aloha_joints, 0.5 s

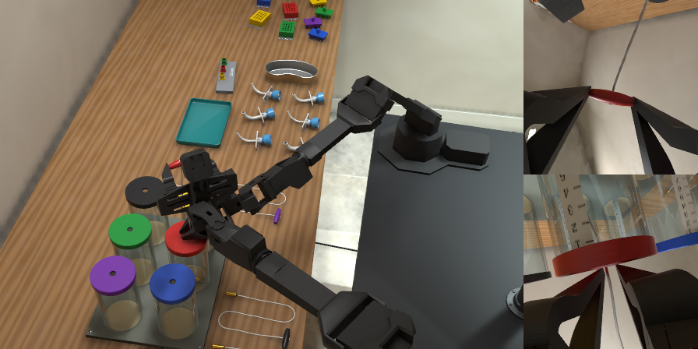R joints 54 49 52 -60 22 65, 550 84 180, 78 51 -36, -55 84 -1, 15. L joints 31 13 83 95 22 -94, 542 86 391, 59 -80 -7, 80 59 -4, 49. Camera 215 918 1241, 14 -69 -71, -98 -21 1
[0.547, 0.228, 1.455, 1.656, 0.392, -1.649, 0.74, 0.936, 0.851, 0.915, -1.043, 0.386, 1.134, 0.22]

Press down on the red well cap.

[0.547, 0.228, 1.455, 1.658, 0.392, -1.651, 0.59, 0.934, 0.820, 0.961, -1.036, 0.388, 1.130, 0.45]
